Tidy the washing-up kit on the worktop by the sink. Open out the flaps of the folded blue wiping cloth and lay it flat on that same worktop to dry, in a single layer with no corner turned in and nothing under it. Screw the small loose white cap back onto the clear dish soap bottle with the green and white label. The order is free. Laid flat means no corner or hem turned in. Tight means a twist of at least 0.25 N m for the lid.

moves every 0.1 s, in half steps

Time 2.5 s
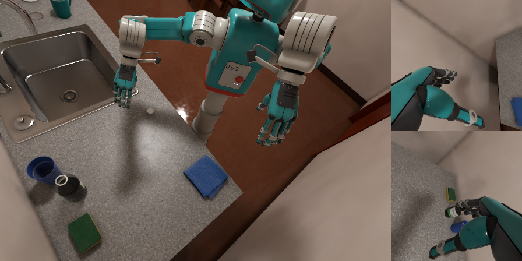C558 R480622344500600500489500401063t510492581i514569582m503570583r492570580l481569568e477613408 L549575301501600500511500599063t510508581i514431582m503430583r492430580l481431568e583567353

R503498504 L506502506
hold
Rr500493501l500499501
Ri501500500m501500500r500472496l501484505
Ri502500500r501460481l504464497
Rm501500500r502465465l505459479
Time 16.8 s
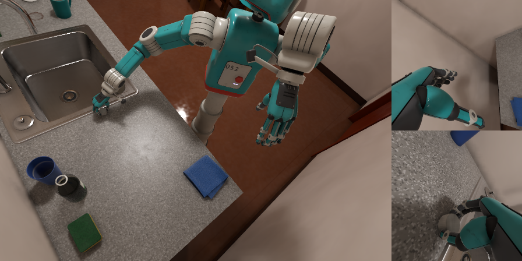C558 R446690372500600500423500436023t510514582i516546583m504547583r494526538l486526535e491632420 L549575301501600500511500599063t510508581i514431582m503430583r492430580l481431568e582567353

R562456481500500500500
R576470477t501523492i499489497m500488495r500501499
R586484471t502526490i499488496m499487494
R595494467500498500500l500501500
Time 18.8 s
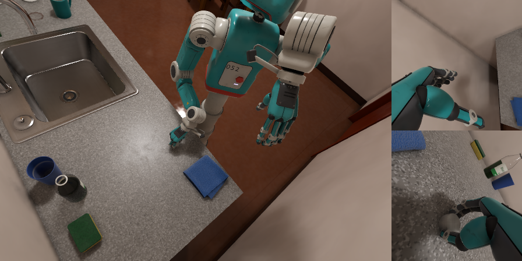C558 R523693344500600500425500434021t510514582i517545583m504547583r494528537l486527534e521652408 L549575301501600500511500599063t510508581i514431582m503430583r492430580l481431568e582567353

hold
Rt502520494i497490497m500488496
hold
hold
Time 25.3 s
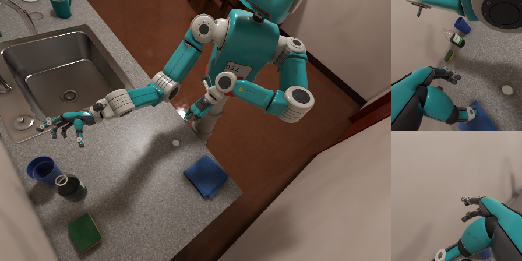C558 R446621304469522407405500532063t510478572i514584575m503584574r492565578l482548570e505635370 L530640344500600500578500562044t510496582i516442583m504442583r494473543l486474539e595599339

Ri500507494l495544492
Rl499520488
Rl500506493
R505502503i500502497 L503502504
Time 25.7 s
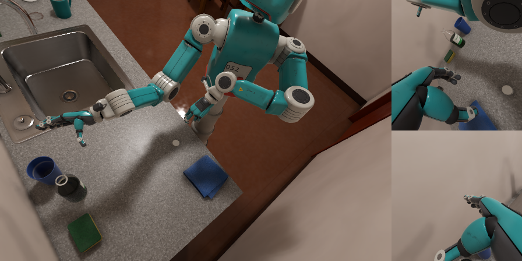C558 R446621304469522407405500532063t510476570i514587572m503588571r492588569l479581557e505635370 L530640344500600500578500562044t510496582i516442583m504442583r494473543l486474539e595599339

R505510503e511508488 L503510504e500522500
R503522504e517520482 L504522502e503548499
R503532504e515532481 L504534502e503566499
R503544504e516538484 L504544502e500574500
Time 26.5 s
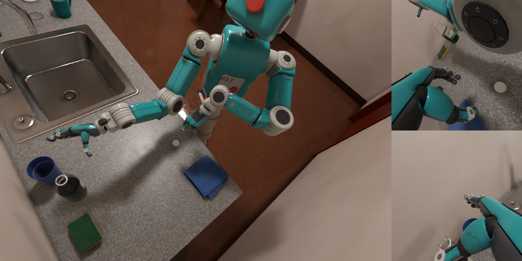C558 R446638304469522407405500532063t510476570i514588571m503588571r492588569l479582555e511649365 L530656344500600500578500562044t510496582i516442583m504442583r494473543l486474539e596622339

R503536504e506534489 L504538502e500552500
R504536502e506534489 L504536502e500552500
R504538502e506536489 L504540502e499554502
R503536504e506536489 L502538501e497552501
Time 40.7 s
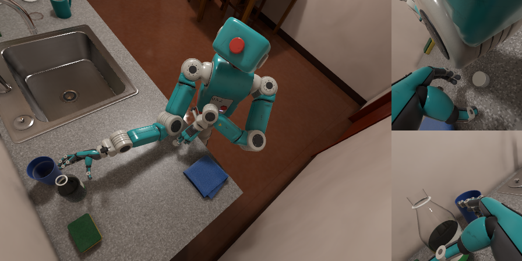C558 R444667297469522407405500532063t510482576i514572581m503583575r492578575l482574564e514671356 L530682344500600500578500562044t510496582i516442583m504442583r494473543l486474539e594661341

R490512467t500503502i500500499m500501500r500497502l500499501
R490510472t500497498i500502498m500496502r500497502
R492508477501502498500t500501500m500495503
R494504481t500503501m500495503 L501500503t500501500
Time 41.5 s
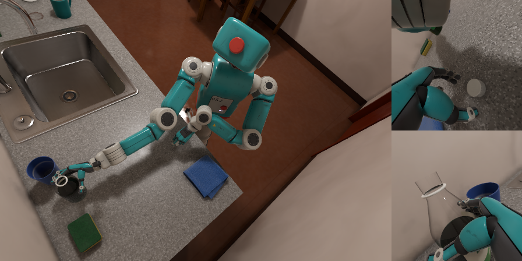C558 R440670288469522408405500532063t510486578i514571581m503575580r492574578l482572566e507658352 L525687345500600500578500562046t510497582i516441583m504441583r494473543l486474539e590662342

Rt500501500i500504497r500501500 L483536502i500501500m500501500e489502503
Rt500501500i500505496l500502498 L495538502e496512507
Ri500504496l500502498 L501528503
hold
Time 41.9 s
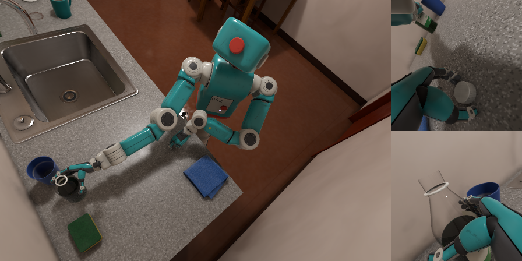C558 R440670288469522408405500532063t510487579i514576578m503575580r492576578l482572565e507658352 L523693345500600500578500562044t510496582i516442583m504442583r494473543l486474539e589663343

Ri501500500
Rt500502501i500500501m500496502r500495502l500497502 Lt500496500i500504500m500504500
Rt500504503i500498502m500495503r500494503l500493504 Lt500494500i500505500m500505500
Ri500496502m500495502 Li500505500m500505500
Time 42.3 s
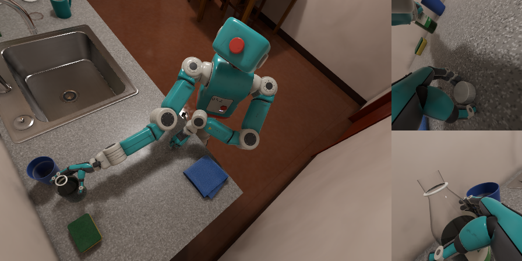C558 R440670288469522408405500532063t510489580i514575579m503571582r492571580l482567569e507658352 L523693345500600500578500562036t510492582i516446583m504446583r494473543l486474539e589664343

Rt500504502i500495503m500494501r500495501l500496502 Lt500495500i500505500m500505500
Rt500501501i500496503m500494500r500495500l499501500 Lt500496500i500505500m500505500
Ri500496502m500495500r500495500 Lt500496500i500505500m500505500
Ri500494502m500495500r500495500 Lt500496500i500505500m500505500
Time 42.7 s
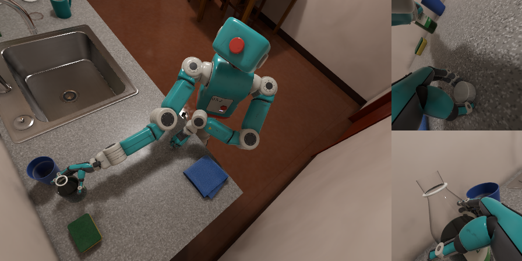C558 R440670288469522408405500532063t510490580i514572581m503566583r492566580l482566569e507658352 L523693345500600500578500562027t510488582i516451583m504451583r494473543l486474539e589664343

Ri500498501m500495500r500495500 Lt500496500i500505500m500505500
Rm500495500r500495500 Lt499500500i500501500m500501500
Rt500506502i499499500m500499500r500499500 Lt501490498i499504499m500504498l500500499
Rt500517504i499492502m500497500r500498500l500499500 Lt502478494i499509498m500508497r500500498l501500498
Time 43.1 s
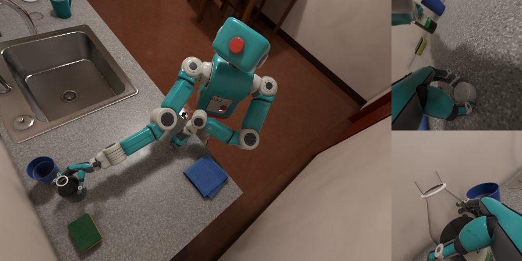C558 R440670288469522408405500532063t510490580i514569582m503564583r492564580l481566569e507658352 L523693345500600500578500562025t510488582i515453583m504453582r494473543l486474539e589663343

Rt500529504i499486503m500493500r500496501 Lt504470489i498514496m499513495
Rt500532502i499484503m500489500r500493501l500498501 Lt503472489
Rt499528501i499483503m500487499r501492501l500497501 Lt503472489i498517495m499515494r500500498l500500498
hold
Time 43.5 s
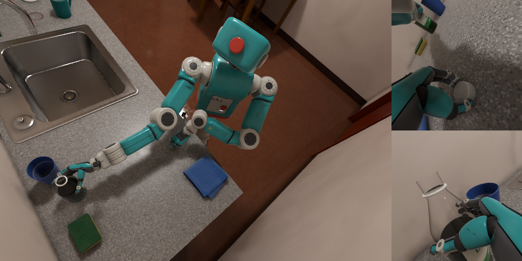C558 R440670288469522408405500532061t511495582i515568583m502563583r492564580l482564570e507658352 L523693345500600500578500562022t510486582i515453583m503454582r494474541l486474537e589664343

Lr500500498
Rt498528501m500489499l500498501
Lt503472488m501513495r500500498l500500498
hold
Re493510508
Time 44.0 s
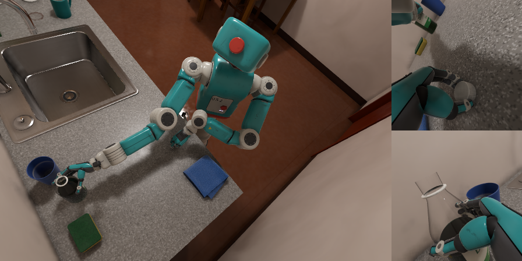C558 R440670288469522408405500532060t511494582i515567583m502562583r492563581l482563571e507658352 L523693345500600500578500562022t510486582i515453583m503454583r494474539l486474535e589664343

hold
Re489514512
Re485514515
hold
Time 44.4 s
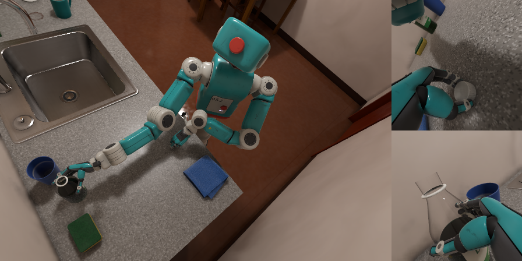C558 R440670288469522408405500532060t511494582i515566583m502562583r492563581l481563571e505661354 L523693345500600500578500562022t510486582i515453583m504454583r494474538l486474534e589663343

R505494507t497528501i499485502m501490499r500494500l500499500e490506510 L506490501
R507486508e493510508 L512472499t502472488r500499499l500499500
R509482512 L517458498e510466482
R514478517 L524456497e516458479
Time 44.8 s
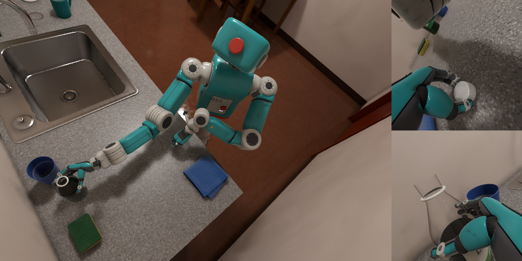C558 R441668289469523408405500532061t508493581i514566583m502561583r491563581l481562571e504664356 L525689344500600500578500562022t510486582i515453583m504454583r494473538l486474534e591660341

R519482524 L531458497
R525486534t501529501i499487502 L539462496
R529490539 L540466497
R529490539 L541464495
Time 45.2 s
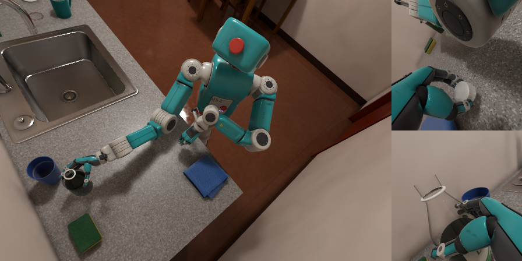C558 R445666294469522408405500532060t508493581i514565583m503561583r491562581l481562571e509672359 L532681343500600500578500562022t509485582i515453583m504454583r494473537l486473534e596655338

R522492530t502529501 L534470496
R514494517 L519486499
hold
L502500501498500499500
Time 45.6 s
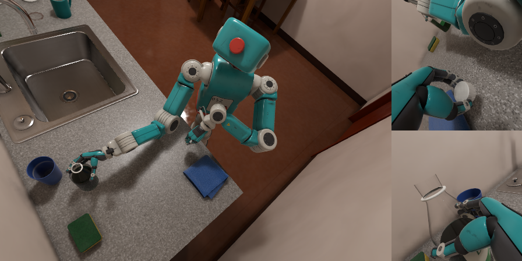C558 R448666297469522408405500532060t509493581i514565583m503561583r491562581l481562571e511676361 L536677342500600500578500562022t509485582i515453583m504454583r494473537l486473534e600653337

Rt503529501r501494500
R503496504 L503498504
hold
R503498504 L503494504
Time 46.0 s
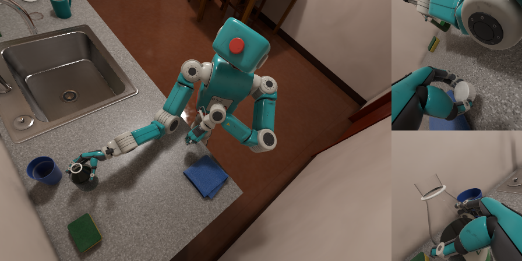C558 R448666297469522408405500532060t510493581i514565583m503561583r491562581l481562571e511676361 L536677342500600500578500562022t509485582i515453583m504454583r494473537l486473534e600653337

Re494488503 L502488501e500502504
Rl500501500e494480506 L502480501e498500508
R502498505e500472504 L503474504e500492509
Re504468502 L503468504e500484509
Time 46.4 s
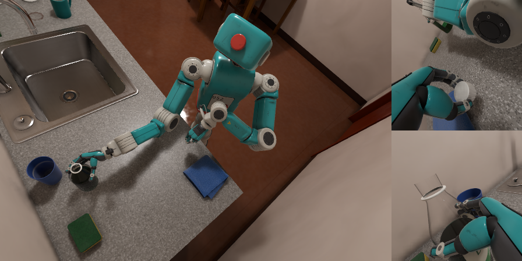C558 R448666297469522408405500532060t510494581i514565583m503561583r491562581l481563571e511673362 L536673342500600500578500562022t509485582i515453583m504454583r494473537l486473534e599652338

Rl501498501e504462502 L503464504e498478508
Re503458499 L503462504e498476508
Re503456499 L504458502e498474508
Re502454496 L504458502e498472508
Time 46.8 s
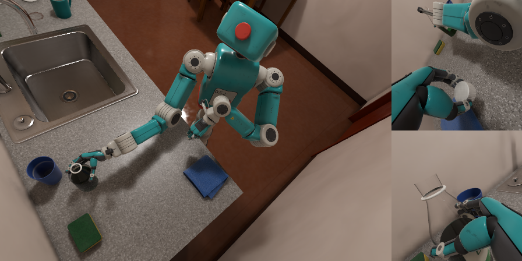C558 R448666297469522408405500532060t510494581i514565583m503561583r491562581l482562571e512665363 L536665342500600500578500562022t509485582i515453583m504454583r494473537l486473534e599647340

Re503454495 L504460502e498472508
R503494506e501454494 L504464502e498476508
Re499458493 L503470504e498480508
R504494505t502528502i500488502l499499501e497464494 L501474503e496486507
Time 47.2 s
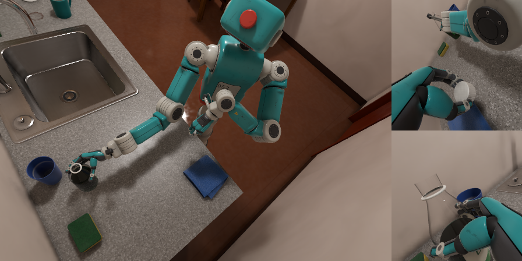C558 R448666297469522408405500532060t510494581i514565583m503561583r491562581l482562571e513657363 L536657342500600500578500562022t509485582i515453583m504454583r494473537l486473534e598642342

Re496474495 L501482503e497492505
R503492506 L504488502e497500505
R503492506 L504494502e498506504
hold
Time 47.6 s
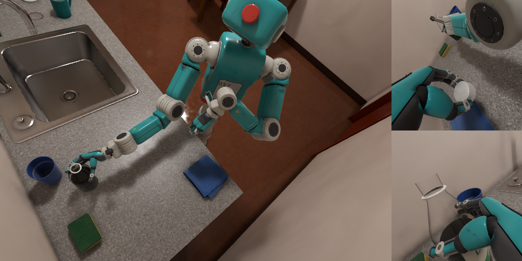C558 R448666297469522408405500532060t510493581i514565584m502561583r491562581l481562571e512654362 L536655342500600500578500562022t509485582i515453583m504454583r494473537l486473534e598642343

Lt505472488i498516494m500514494r500499500l500499499
hold
hold
R518494517500494500500t500528502 L501494503500494500500
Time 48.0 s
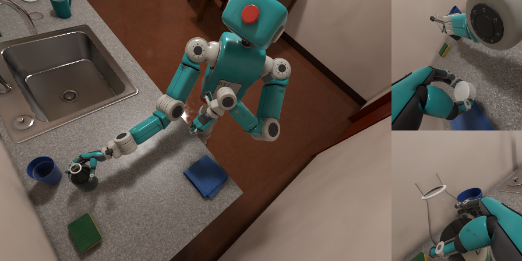C558 R448666297469522408405500532060t510493581i514565584m502561583r491562581l481562571e512654362 L536655341500600500578500562022t511486582i514453583m504454583r494472537l485472533e597642343

R533494527500486500500 L497492501500488500500e491486495
R541492529499480502500 L496490503500486500500t501472488e493480492
R544494528499478502500 L496488503500486500500e490480493
R557494533500474500500 L494486499500480500500e486476492
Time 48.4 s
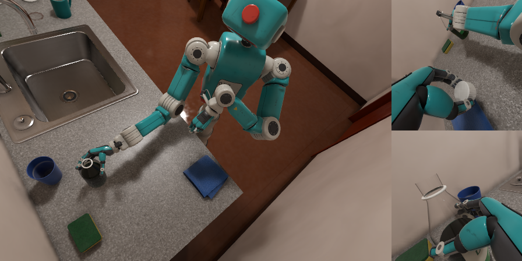C558 R455666302481522404402500520060t510493581i514565584m502561583r491562581l481562571e514663373 L535653341501600500572500569022t511486582i514453583m504454583r494472537l485472533e595638342

R571496541500468500500 L492484498499474502500e481470492
R580496546498462499500 L491480500499470502500e479466493
R583496547498460499500 L491480500500470500500e475464496
R582496546500462500500 L489480499500472500500e477462497
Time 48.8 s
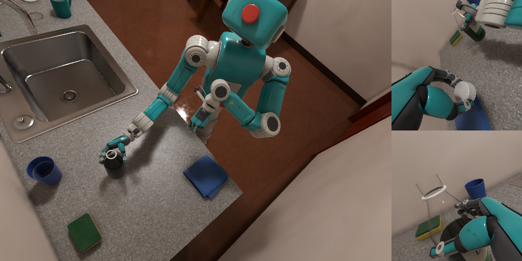C558 R472666310506522403400500494060t510493581i514565584m502561583r491562581l481562571e511669393 L532650341500600500556500583022t510486582i514453583m504454583r494472537l485472533e591632340

R580496546500462500500 L490480497500472500500e476462498
R580496546500462500500 L492480498500470500500e477466501
R580496546499462502500t500527502i500489502 L491480500500470500500e476464503
R580496546497462501500 L489482499499470502500e475462505
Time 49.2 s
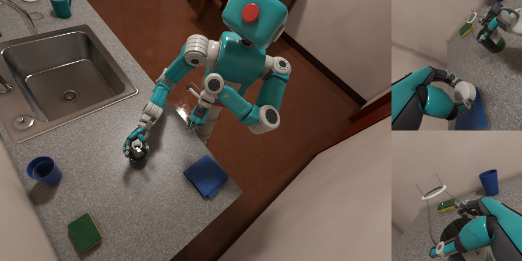C558 R487666318529523407404500470060t510493581i514565584m502561583r491562581l481562571e508667409 L530646340500600500540500592022t510486582i514453583m504454583r494472537l485472533e585624341

R580496546498462499500 L489482499499470502500e473464508
R579494543500462500500 L491480500500472500500e477464508
R579496543499462502500 L492480498500472500500e476462510
R579496543499462502500 L492482498500470500500t501472488i500516495e474466515
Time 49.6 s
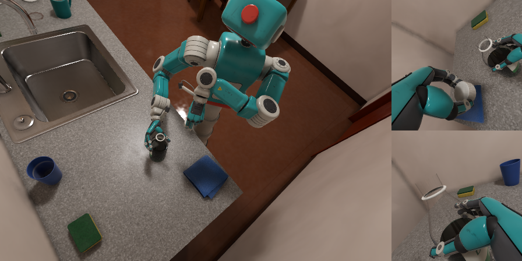C558 R507666329556522420418500442060t510493581i515565584m502561583r491562581l481562571e503662421 L527642339500600500517500599022t510486582i514453583m504454583r494472537l485472533e580616342

R578496545497462501500 L491484500500472500500e475468516
R568500539497468501500 L493490501500478500500e479478514
R556506530499476502500 L496496500499482502500e485488510
R540514519499486502500 L498508499
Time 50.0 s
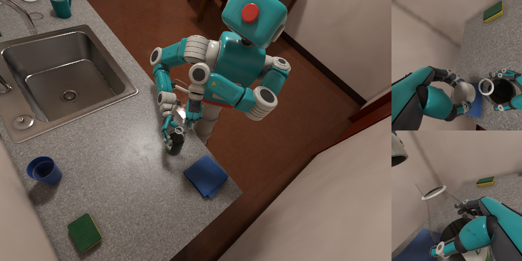C558 R522666337573522435434500425060t510493581i515565584m502561583r491562580l481562571e500657426 L525640338500600500499500600022t506486582i517454583m504454583r494472537l485472533e576611345

R525520513 L502518501t507472489i497514496e497502501
R512514507 L504514502e500500500
L504504502500500500500t509472488i497514495e499496502
hold
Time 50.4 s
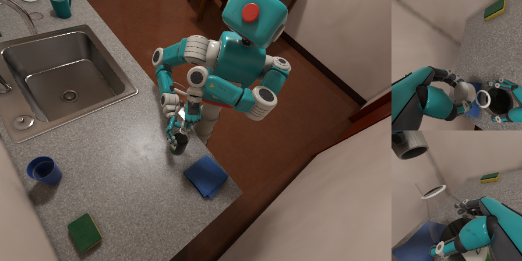C558 R525669339574522437435499424060t510493581i515565584m503561583r491562580l481562571e502658426 L524643338500600500498500600022t508486582i516454583m504454583r494472537l485472533e576611345

L503498504
L503500504
Rt499526502i499490502m500491500r501493501 L504508505
L505516507e500500500
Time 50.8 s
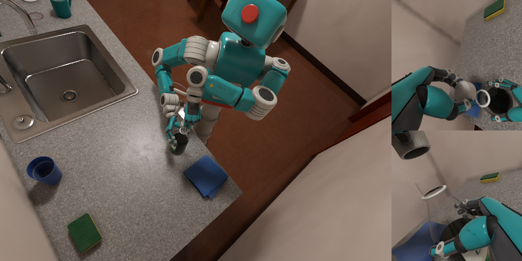C558 R525669338574522437435499424060t510493581i515565584m502561583r491562581l481562571e502658426 L524643338500600500498500600022t511486582i516453583m504454583r494472537l485472533e576611345

L507522508
Rm501491499r501495500l501499500 L507520508
L505512507e497502501
L503504504t502472488i498516494e496494503
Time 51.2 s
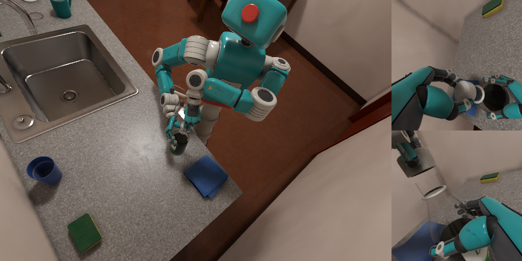C558 R525669338574522437435499424060t510493581i515565584m502561584r491562581l481562571e502658426 L525647340500600500498500600022t511486582i516453583m504454583r494472537l485472533e576611345

hold
hold
Rt498526502l499498501
hold
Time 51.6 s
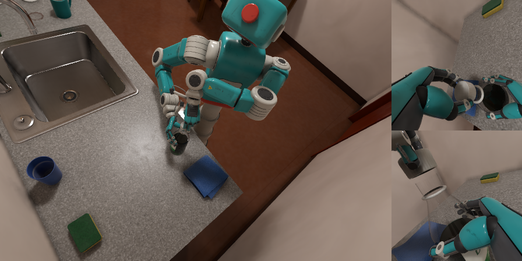C558 R525669338574522437435499424060t510493581i515565584m502561584r492562581l481561571e502658426 L525648340500600500498500600022t510486582i516453583m504454583r494472537l485472533e576611345

hold
hold
hold
L503506504
L504514505
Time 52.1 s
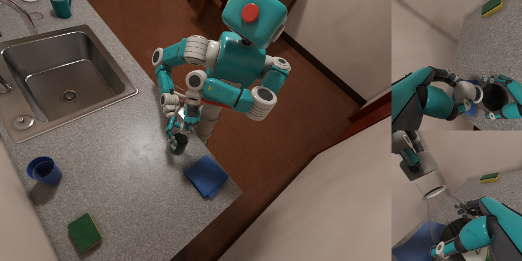C558 R525669338574522437435500424060t510493581i515565584m502561584r492562581l481561571e502658426 L525649340500600500498500600022t510486582i516453583m504454583r494472537l485472533e576611345

L504518502
L504516502
L504514502
Li498514496m500512496
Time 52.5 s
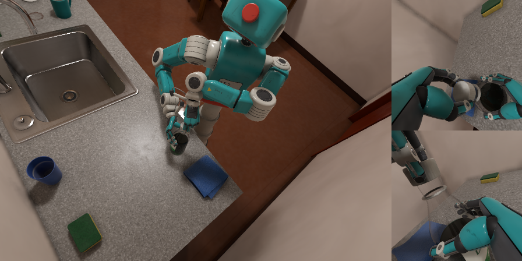C558 R525669339574522437435499424060t510493581i515565584m502561584r492562581l481561571e502658426 L525650340500600499498501600022t510487582i516454582m504455582r494472537l485472533e576612345

hold
hold
R502498501500490500500 L502510501502538501500
R502498501500480500500 L502508501503574499500
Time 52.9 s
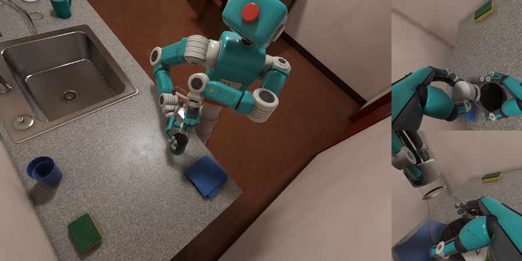C558 R525669339577522440439500421060t510493581i515565583m502562584r492563581l481561571e500657425 L525650340499600500515500599022t510487582i516454582m505455582r494472537l485472533e578612344

R503498499500476500500 L504508502501592498500
R503498499500476500500 L503502504500594500500
R504498502500476500500 L502498505499592502500t505473489i497516495m499515494e555500482
R504500502500476500500 L502498505499592502500
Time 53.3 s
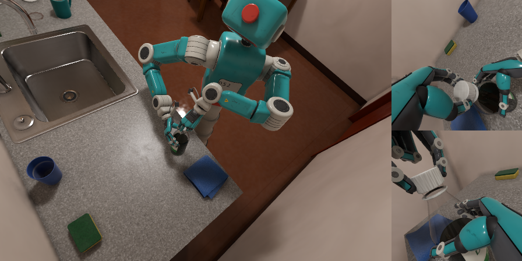C558 R525669339585522453452500412060t509493581i515565584m503561584r492563581l481561571e489649420 L525652340500600500568500573022t509485582i517453583m505453583r494472537l485472533e590613339

R502500501500476500500 L504498505500592500500
R503500499500476500500 L503498504500592500500
R501500498500476500500 L501498503500594500500
R500500500500476500500t500526502i498491501l501498501 L501498503499594502500
